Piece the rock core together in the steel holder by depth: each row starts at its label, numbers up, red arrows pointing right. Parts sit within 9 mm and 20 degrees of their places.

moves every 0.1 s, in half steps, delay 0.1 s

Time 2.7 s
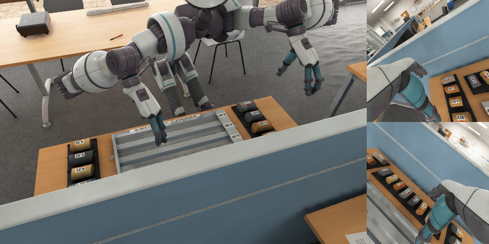C545 R474657408500600500554500416119t521486652i530630654m506630655e375661480 L607636445500600501446500584119t522514652i530370654m506370654e667613550

hold
B499498499
B496494496
B492489491
B487483487
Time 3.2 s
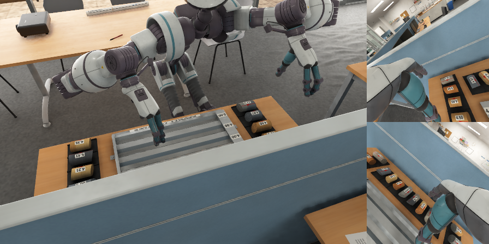C545 R470657408500600500553500415119t521486652i530630654m506630655e371661481 L603636443500600501447499585119t522514652i530370654m506370654e664614548

B483478483
B480473480
B478469477
B476467476
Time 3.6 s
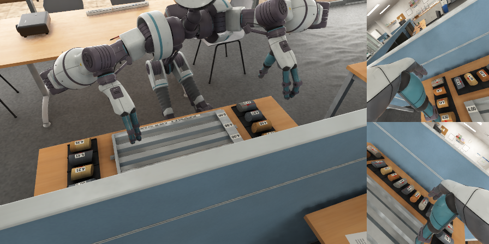C545 R445657412500600500548500412119t521486652i530630654m506630655e351661490 L580636439500600501452500588119t522514652i530370654m506370654e647613540

B474465474
B473464473
B473464473
B474466474
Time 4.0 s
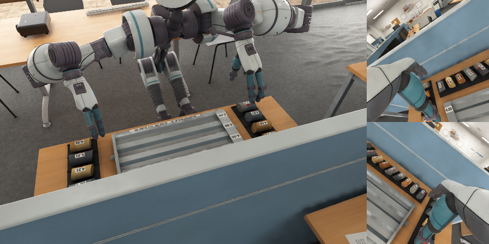C545 R412657419501600500541500409119t521486652i530630654m506630655e324661504 L549636435501600501459500591119t522514652i530370654m506370654e624613530

B475467475
B477470477
B480474480
B484478483
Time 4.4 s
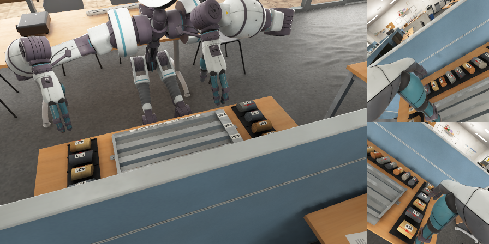C545 R384657427501600500535500406119t521486652i530630654m506630655e302661519 L521636434501600501465500594119t522514652i530370654m506370654e603613524

B488482487
B492488491
B496494495
hold
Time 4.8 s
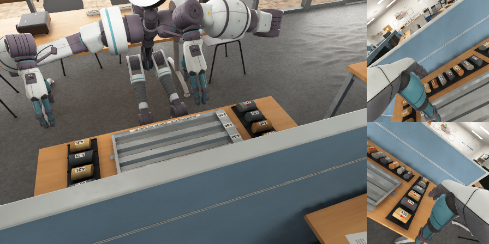C545 R372657431501600500532500405119t521486652i530630654m506630655e293661525 L510636434501600501468500595119t522514652i530370654m506370654e594613521

hold
hold
hold
hold
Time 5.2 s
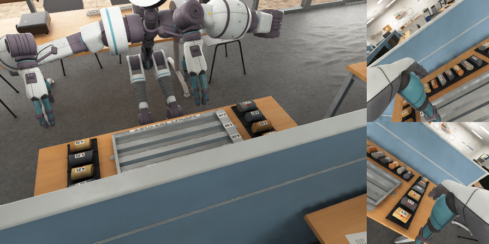C545 R373657431500600500532500405119t521486652i530630654m506630655e294661525 L511636434500600501468500595119t522514652i530370654m506370654e594613521

R498498501 L498498501e498508495
R500486500e503498497 L501486502e493538479
R503470501e506488493 L503468501e483560462
R502456499e506472493 L502456499e473558459
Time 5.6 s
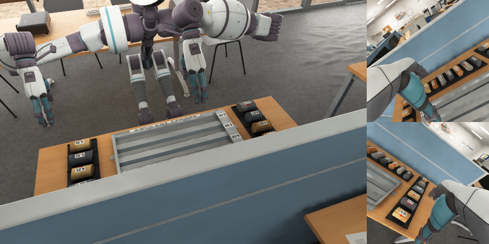C545 R372654431501600500532500405119t521486652i530630654m506630655e294660524 L510632434500600500468500595119t522514652i530370654m506370654e593620517

R500452500500500500500e504464494 L502452499499500498500e466548463
R498456501e503466497 L502458499e463544466
R500470500e503476497 L501472497e461548467
Re504492494 L500492496502498499500e466548473
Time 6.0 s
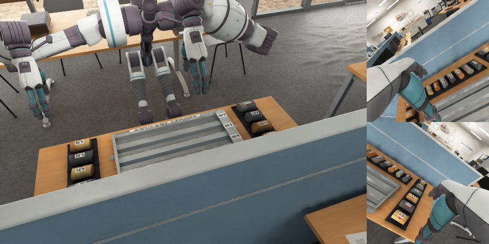C545 R372645431501600500532499405119t521486652i530630654m506630655e295653523 L510623434500600500468501595119t522514652i530370654m506370654e585630510

Le479532483
hold
L501498502
hold
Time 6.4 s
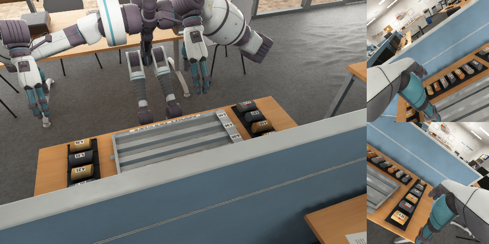C545 R372645431500600500532500405119t521486652i530630654m506630655e295653522 L510624434501600500467500595119t522514652i530370654m506370654e583634508

E501500
E516499
E544498
E579497
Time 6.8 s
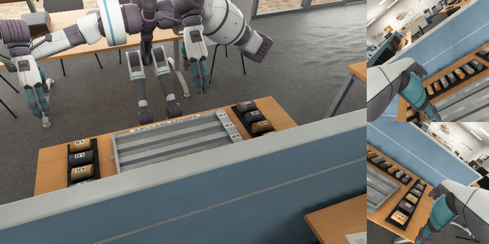C545 R372645431501600500532500405119t521486652i530630654m506630655e295653522 L510624434501600500467500595119t522514652i530370654m506370654e583634508

E607496
E621495
E616495
E594496
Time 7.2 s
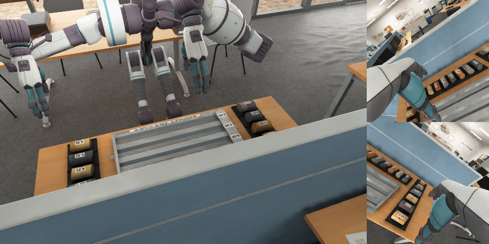C545 R372645431501600500532500405119t521486652i530630654m506630655e295653522 L510623434501600500467500595119t522514652i530370654m506370654e583634508

E559498
hold
hold
hold
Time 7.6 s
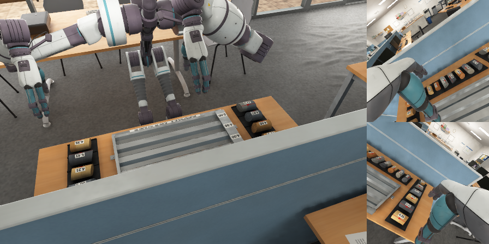C545 R372645431501600500532500405119t521486652i530630654m506630655e295653522 L510623434501600500467500595119t522514652i530370654m506370654e583634508

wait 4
R501502498
R502504492
R506508487e502502494
R511512480499500497500e505506491
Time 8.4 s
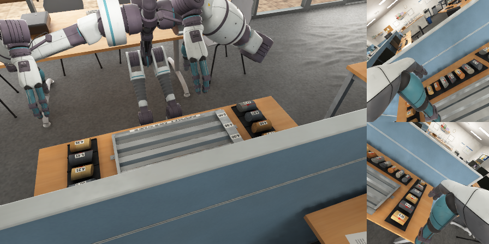C545 R373645430500600500532500405119t521486652i530630654m506630655e295653522 L510623434501600500467500595119t522514652i530370654m506370654e583634508

R513516473e506508487
R515520467499502497500e507506484
R516522463497502497500e507506485
R519526460e511508480
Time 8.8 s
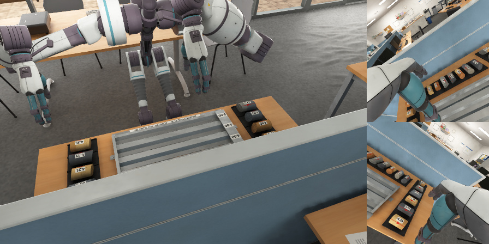C545 R376649424502600499531499405119t521486652i530630654m506630655e297653519 L510624434501600500467500595119t522514652i530370654m506370654e583634508

R522530457497500497500e511508478
R524532453495500496500e511508480
R524534453494500498500e511506480
R524532453494500498500
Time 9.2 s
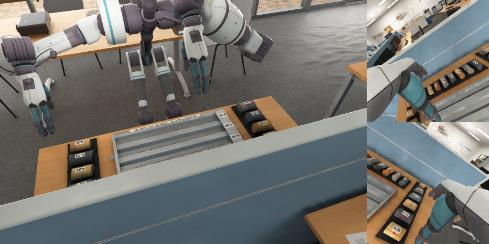C545 R380655414504600497531496405119t521486652i530630654m506630655e299653514 L510624434501600500467500595119t522514652i530370654m506370654e583634508

R523534455494500498500e514506477
R522534457e511502480
R522532459494500500500e511498480
R521530463494500500500e507498485
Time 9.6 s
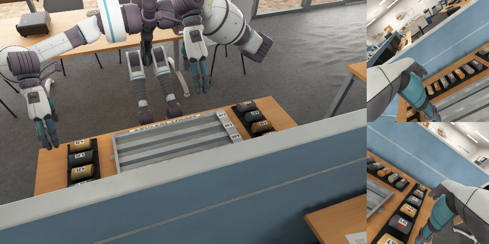C545 R385662405504600495531494405119t521486652i530630654m506630655e302654509 L510623434501600500467500595119t522514652i530370654m506370654e583634508

R517528468494500500500e506496487
R516524471e503494490
R512520477496500501500e502494492
R508516482e502494494
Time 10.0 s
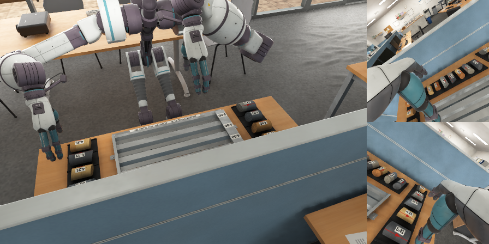C545 R389668398504600492531491405119t521486652i530630654m506630655e303653506 L510623434501600500467500595119t522514652i530370654m506370654e583634508

R506512487497500501500e502492494
R504506493e501496496
Re500502500
R500500500
